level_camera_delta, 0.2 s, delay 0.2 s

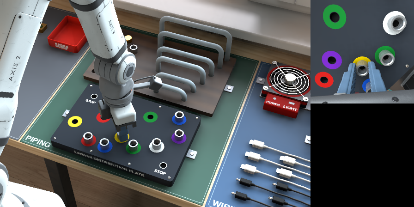R -89 909 727, 0 100 0, 34 0 -94, 21. Camera 939, -1 74 67, 100 1 0

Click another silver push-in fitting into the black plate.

R500513500500500500479
